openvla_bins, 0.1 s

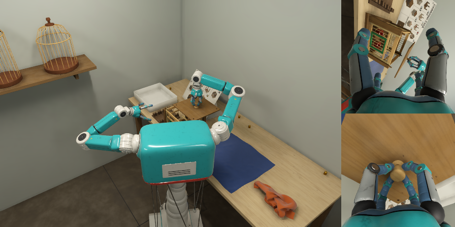R 189 -74 1894, 3 82 57, -55 -47 70, 23, tips 0 -20 123, 19 0 123, 0 17 122, -18 0 122. L -176 -13 1871, 74 -1 68, -41 -80 43, 126, tips 0 73 123, 73 0 123, 0 -73 123, -73 0 123. Base. Camera 1353, -2 -81 -59

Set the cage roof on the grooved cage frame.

116 126 133 128 128 128 18 128 128 128 128 128 128 128 128 128 128 128 128 128 128 128 128 128 128 255 128 128 128 128 128 128 128 128 128 128 128 128 128 128 128
